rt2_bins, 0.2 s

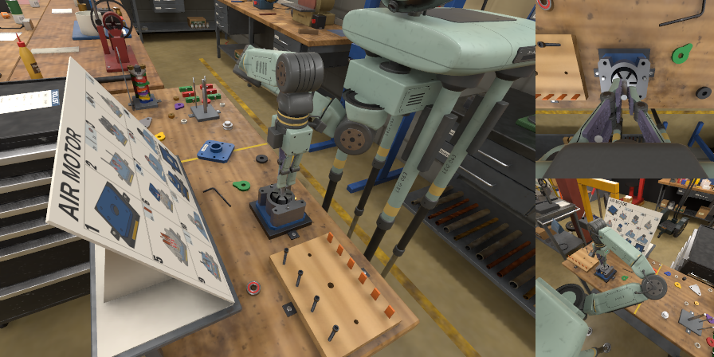R 521 86 111, 0 0 -100, -2 -100 0, 9. Base. Camera 812 504 524, -39 -66 -64, -89 46 7

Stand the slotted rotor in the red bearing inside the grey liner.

0 128 128 122 128 128 128 255 128 128 128
